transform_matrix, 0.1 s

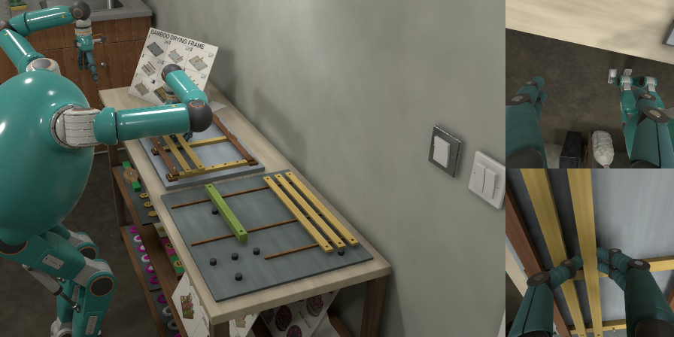R 467 -32 48, 4 -4 -100, 98 -19 5, 16, tips 0 -17 144, 12 15 146, -12 17 146. L 291 404 190, 0 0 -100, 0 -100 0, 126, tips 0 75 145, 12 -74 147, -12 -74 147. Base. Camera -269 -1778 958, 45 75 -48, 86 -51 0
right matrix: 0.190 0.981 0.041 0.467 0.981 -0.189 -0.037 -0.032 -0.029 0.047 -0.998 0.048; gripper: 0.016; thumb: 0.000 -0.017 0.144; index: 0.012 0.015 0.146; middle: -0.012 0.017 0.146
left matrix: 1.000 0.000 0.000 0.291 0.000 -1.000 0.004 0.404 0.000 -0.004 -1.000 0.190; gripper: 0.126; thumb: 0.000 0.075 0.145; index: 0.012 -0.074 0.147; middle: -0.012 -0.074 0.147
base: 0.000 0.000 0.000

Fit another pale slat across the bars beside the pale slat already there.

right matrix: 0.191 0.981 0.041 0.467 0.981 -0.189 -0.038 -0.032 -0.029 0.048 -0.998 0.045; gripper: 0.001; thumb: 0.000 0.010 0.130; index: 0.012 -0.006 0.136; middle: -0.012 -0.004 0.137
